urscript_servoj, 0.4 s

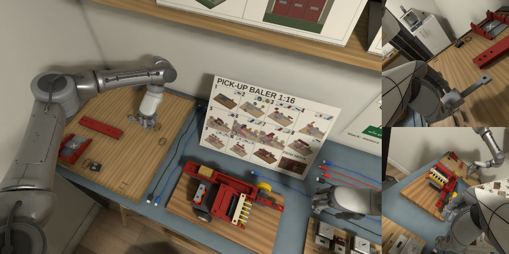R joints 58 57 -42 92 111 -86 -61, 633 -250 148, 0 1 -100, -23 97 1, 40, tips 14 23 134, 25 79 135, 6 79 135, -11 79 131. L joints 72 64 -80 77 118 -103 -138, 581 434 74, 0 1 -100, 96 26 1, 23, tips 15 -31 134, 25 -70 135, 7 -70 135, -11 -46 61. Torso joints 737. Base. Camera 274 -42 852, 42 35 -84, 61 -79 -2
servoj([1.0071, 1.0002, -0.7253, 1.5971, 1.9431, -1.4966, -1.0585]) # right
rq_move(158) # right
set_thumb([0.014, 0.023, 0.134]) # right
set_index([0.025, 0.079, 0.135]) # right
set_middle([0.006, 0.079, 0.135]) # right
set_ring([-0.011, 0.079, 0.131]) # right
servoj([1.2555, 1.1189, -1.3959, 1.3460, 2.0600, -1.8052, -2.4019]) # left
rq_move(199) # left
set_thumb([0.015, -0.031, 0.134]) # left
set_index([0.025, -0.070, 0.135]) # left
set_middle([0.007, -0.070, 0.135]) # left
set_ring([-0.011, -0.046, 0.061]) # left
set_torso([0.737])
set_base([0.000, 0.000, 0.0000])

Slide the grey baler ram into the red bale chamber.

servoj([1.0091, 1.0014, -0.7241, 1.5982, 1.9449, -1.4982, -1.0565]) # right
rq_move(157) # right
set_ring([-0.011, 0.080, 0.131]) # right
servoj([1.2904, 1.1925, -1.3659, 1.4265, 2.2850, -1.5671, -1.8776]) # left
rq_move(236) # left
set_thumb([0.017, -0.058, 0.124]) # left
set_index([0.024, -0.056, 0.131]) # left
set_middle([0.006, -0.056, 0.129]) # left
set_ring([-0.011, -0.046, 0.060]) # left
set_torso([0.735])
